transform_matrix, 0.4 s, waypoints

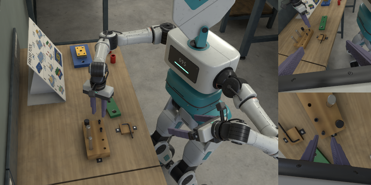R 531 -98 99, 0 -1 -100, 58 -82 0, 38. L 361 278 280, 9 -82 -57, -100 -5 -7, 128. Base. Camera 1033 856 1220, -45 -59 -68, -83 56 6
right matrix: 0.817 0.577 -0.003 0.531 0.577 -0.817 -0.005 -0.098 -0.005 0.003 -1.000 0.099; gripper: 0.038
left matrix: -0.031 -0.996 0.086 0.361 -0.574 -0.053 -0.817 0.278 0.818 -0.075 -0.570 0.280; gripper: 0.128
base: 0.000 0.000 0.000

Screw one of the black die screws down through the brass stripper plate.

right matrix: 0.807 0.590 -0.002 0.535 0.590 -0.807 -0.005 -0.087 -0.005 0.002 -1.000 0.090; gripper: 0.035
left matrix: -0.031 -0.996 0.086 0.361 -0.573 -0.053 -0.818 0.278 0.819 -0.075 -0.569 0.280
